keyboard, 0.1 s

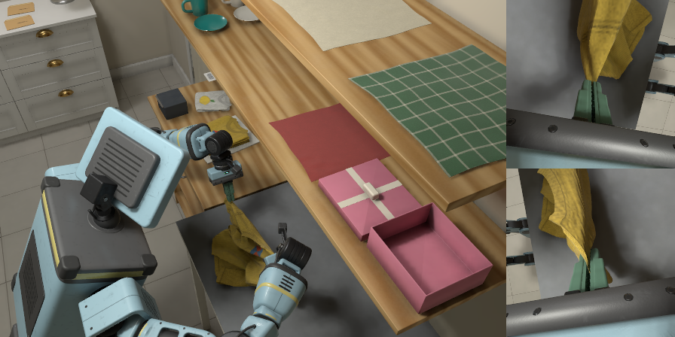R 44 1252 848, -20 87 46, 91 -1 41, 3. L -108 1277 1138, 15 93 -34, -91 0 -41, 2. Base. Camera 1449, -2 71 71, 100 2 0

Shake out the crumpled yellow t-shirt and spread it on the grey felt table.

R> a10 r16 s4 x2 L> a8 r14 s3 x2
